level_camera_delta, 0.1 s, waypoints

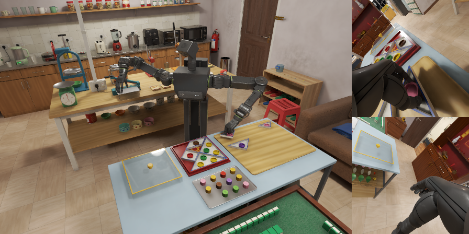R -403 600 1454, 0 100 0, -27 0 -96, 81, tips 13 -10 103, 18 89 104, 3 90 105, -11 90 102, -24 88 86. L 342 890 1263, 0 100 0, 92 0 40, 20, tips 13 -17 104, 12 -61 105, 5 -37 54, -9 -34 49, -17 -32 45. Base. Camera 934, -2 50 86, 100 4 0

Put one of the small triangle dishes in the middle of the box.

R499500500 L490480500499500501485t501489498i501511498m500500500r501501500l501500500 B500500500
